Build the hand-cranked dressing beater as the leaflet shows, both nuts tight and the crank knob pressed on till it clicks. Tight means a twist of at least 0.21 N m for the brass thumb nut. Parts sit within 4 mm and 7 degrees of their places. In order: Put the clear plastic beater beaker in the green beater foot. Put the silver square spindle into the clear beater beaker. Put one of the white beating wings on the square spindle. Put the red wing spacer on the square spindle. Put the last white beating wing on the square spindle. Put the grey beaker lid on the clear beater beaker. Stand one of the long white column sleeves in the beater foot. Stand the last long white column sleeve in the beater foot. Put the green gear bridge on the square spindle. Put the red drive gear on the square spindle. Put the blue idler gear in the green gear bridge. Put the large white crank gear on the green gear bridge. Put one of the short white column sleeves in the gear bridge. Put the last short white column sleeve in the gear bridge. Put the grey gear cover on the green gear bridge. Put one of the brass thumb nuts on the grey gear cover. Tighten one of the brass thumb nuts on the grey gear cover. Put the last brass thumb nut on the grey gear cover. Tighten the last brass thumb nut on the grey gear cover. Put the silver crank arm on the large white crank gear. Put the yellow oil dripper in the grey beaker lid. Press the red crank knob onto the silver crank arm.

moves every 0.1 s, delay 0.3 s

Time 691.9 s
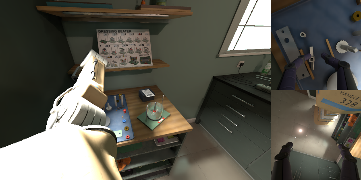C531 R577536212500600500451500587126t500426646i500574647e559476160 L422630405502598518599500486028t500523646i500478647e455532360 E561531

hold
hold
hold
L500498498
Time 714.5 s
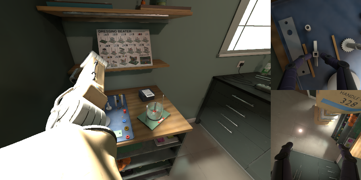C531 R577536212500600500451500587126t500426646i500574647e559476159 L418634401501599517600500497023t500521646i500480647e454534360 E561531

hold
Lt500496500i500505500
hold
Lt500496500i500505500
Lt500496500i500505500
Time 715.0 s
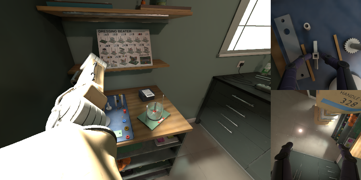C531 R577536212500600500451500587126t500426646i500574647e559476159 L418636401501599517600500497023t500520646i500480647e453535360 E561531

Lt500500501i500502499
Lt500497499i500506498
Li500507497
L500499499t500495498i500508498
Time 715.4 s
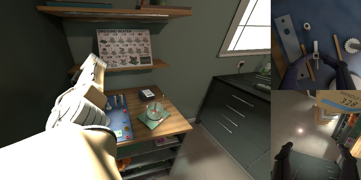C531 R577536212500600500451500587126t500426646i500574647e559476159 L418636401501599517600500497015t500516646i500485647e453535360 E561531

hold
Li500507498
hold
L500497498
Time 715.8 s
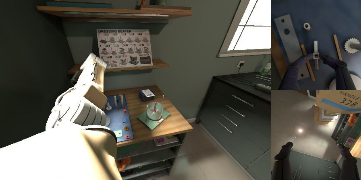C531 R577536212500600500451500587126t500426646i500574647e559476160 L419636401501599517600500497014t500516646i500486647e453535360 E561531

L502487498
L507475498500501500500
L520467496500504500500
L533463494500507500500
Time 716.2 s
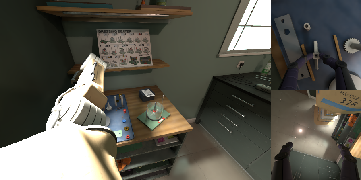C531 R577536212500600500451500587126t500426646i500574647e559476160 L419636401501599517600500497014t500516646i500486647e454534360 E561531

L543464493500510500500
L549467493499511500500e542474491
L553470492499511500500e543475487
L554473491499512500500
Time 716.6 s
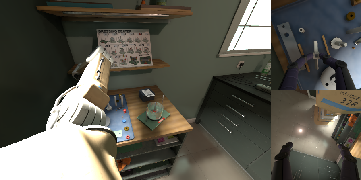C531 R577536212500600500451500587126t500426646i500574647e559476160 L429622400502598518599500490014t500516646i500486647e469524359 E561531

L556476491499512500500
L557479491499512499500
L557482491499512499500
L558483491500513500500
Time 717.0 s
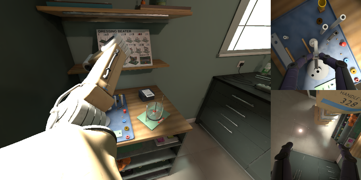C531 R577536212500600500451500587126t500426646i500574647e559476160 L452610397504598517596501472014t500516646i500486647e489514352 E561531

L558485491500512500500
L557486491499512499500e526492476
L558488491499512499500e522493477
L559490491500513499500
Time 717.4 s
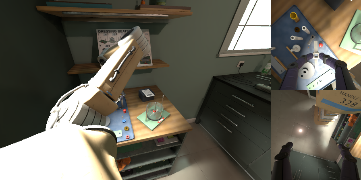C531 R577536212500600500451500587126t500426646i500574647e559476160 L478602394507598516589501455014t500516646i500486647e505510342 E561531

L560492491500513500500
L559494491500512500500
L556497491500511499500
L549500492500510499500
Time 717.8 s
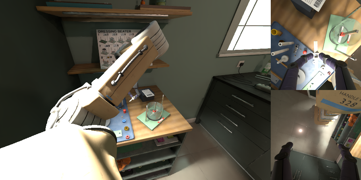C531 R577536212500600500451500587126t500426646i500574647e559476160 L504598390510599514579500439014t500516646i500486647e515509332 E561531

L536503494500508499500
L524506495501505499500
L511504497
L502500499500501499500
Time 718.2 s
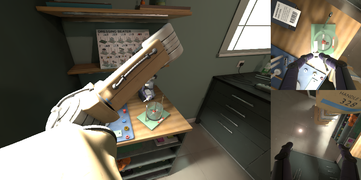C531 R577536212500600500451500587126t500426646i500574647e558476160 L527598387512599512569501427014t500516646i500486647e520512327 E561531

L499498499
hold
hold
hold
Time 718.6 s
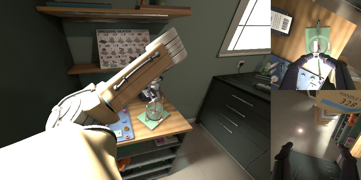C531 R576536212500600500451500587126t500426646i500574647e558476160 L531600386513599511566500425014t500516646i500486647e521513326 E561531

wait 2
L498499499
hold
L499498499
hold
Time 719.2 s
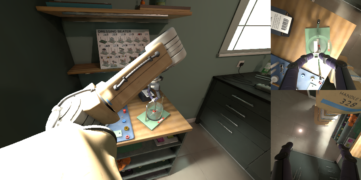C531 R577536212500600500451500587126t500426646i500574647e558476160 L531600386513599511566500425014t500516646i500486647e521513327 E561531

L501498499
L502499498
L503500498
L504500498500499499500
L504500498
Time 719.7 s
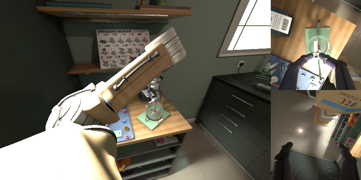C531 R577536212500600500451500587126t500426646i500574647e558476160 L532600386513599511566500425014t500516646i500486647e521513327 E561531

L504500498499500499500
L504500498
L504501498
L503502498
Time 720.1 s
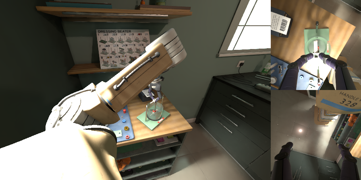C531 R577536212500600500451500587126t500426646i500574647e558476160 L534601386514598511567499425014t500516646i500486647e521513327 E561531

L501502498
L500502498
L499502499
L499502499
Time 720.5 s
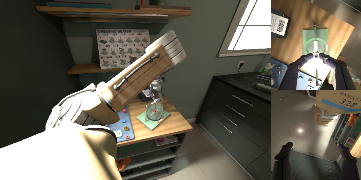C531 R577536212500600500451500587126t500426646i500574647e558476160 L535602386514598510566498425014t500516646i500486647e522514327 E561531

L499503499
L499502498e499500502
hold
hold
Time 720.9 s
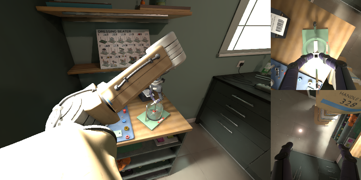C531 R577536212500600500451500587126t500426646i500574647e558476160 L535604386514598510566498425014t500516646i500486647e522516327 E561531

hold
L499510499
L499522499
L500529499
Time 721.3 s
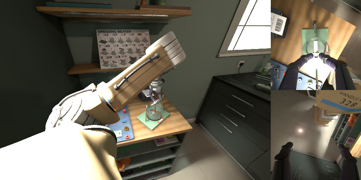C531 R577536212500600500451500587126t500426646i500574647e559476160 L535604386514598510566498425014t500516646i500486647e522515327 E561531

L500529499
L499526498
L499518499
L499509499
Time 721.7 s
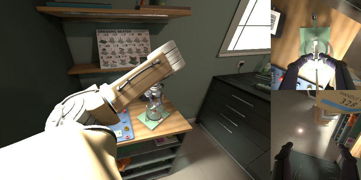C531 R577536212500600500451500587126t500426646i500574647e558476160 L535616386514599510566498425014t500516646i500486647e524523330 E561531

hold
hold
hold
Lt500496499i500505499
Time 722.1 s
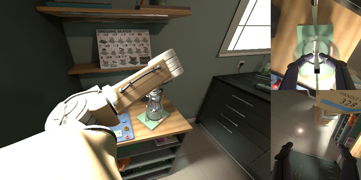C531 R576536212500600500451500587126t500426646i500574647e558476160 L535622386514598510566498425014t500516646i500486647e525526331 E561531

Lt500499500i500502500
Lt500501500i500499500
Lt500503500i500497500
Lt500504500i500496500
hold
Lt500501500i500497500
hold
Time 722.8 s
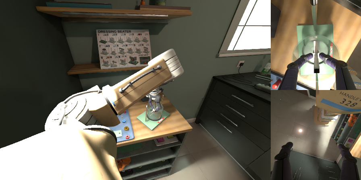C531 R577536212500600500451500587126t500426646i500574647e559476160 L535622386514598510566498425018t500518646i500484647e525526331 E561531

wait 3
Li500500499
L499496499
L499486499
L500473498
L500458498e493474494
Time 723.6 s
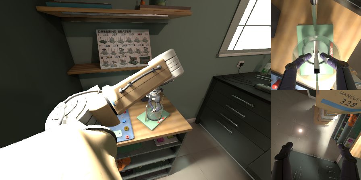C531 R577536212500600500451500587126t500426646i500574647e558476160 L535622386514598510566498425023t500520646i500480647e525526330 E561531

L496449498t500506500i500494500e489468494
L482449496t500515500i500485500
L467457494500501501500
L452474492
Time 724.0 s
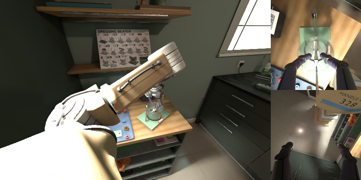C531 R576536212500600500451500587126t500426646i500574647e558476160 L535608386514598511566498425023t500520646i500480646e522515327 E561531

L442489491499501501500i500496500
L440500490499501502500e489494509
L439506490499502502500
L439510489
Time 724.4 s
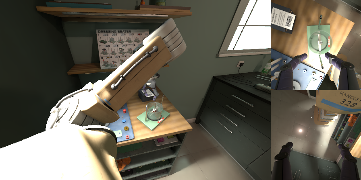C531 R577536212500600500451500587126t500426646i500574647e558476160 L519594384514598511566499425052t500535646i500466646e518507326 E561531

L439513489500501502500
L439516489500501502500
L440518489e472507529
L442520490499501501500
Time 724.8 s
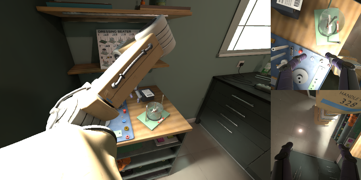C531 R577536213500600500451500587126t500426646i500574647e559476160 L493597379513599510564499423053t500535646i500466646e511507333 E561531

L443522490
L445524490500501501500
L448527490500501501500
L453530490500501502500
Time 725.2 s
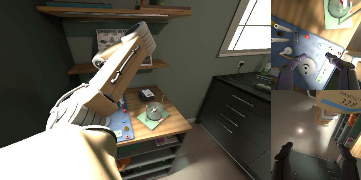C531 R577536213500600500451500587126t500426646i500574647e559476160 L468606376512599509563499422053t500535646i500466646e497511347 E561531

L462531492
L475528494
L487521496
L495511498
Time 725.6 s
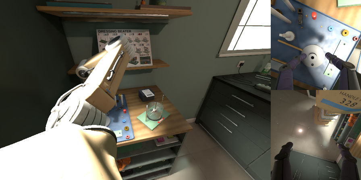C531 R577536212500600500451500587126t500426646i500574647e559476160 L446619372511599509562500421053t500535646i500466646e480521358 E561531

hold
L500498499500500500500
hold
hold
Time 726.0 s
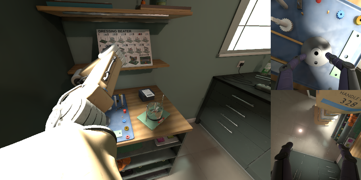C531 R577536212500600500451500587126t500426646i500574647e559476160 L441627371511599509562500421053t500535646i500466646e476526359 E561531

L500507497
L500515496
L499516497500501500500
L500513498
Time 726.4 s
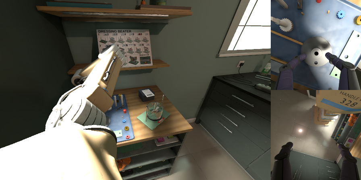C531 R577536212500600500451500587126t500426646i500574647e559476160 L441628371511599509562500421053t500535646i500466646e475527360 E561531

L500507498
hold
hold
Lt500495500i500505501
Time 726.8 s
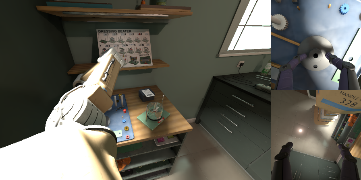C531 R577536212500600500451500587126t500426646i500574647e559476160 L441635370511599508561500421052t500535646i500466646e474530361 E561531

Li500505500
Lt500495500
Lt500495500i500505500
Lt500499500i500505500
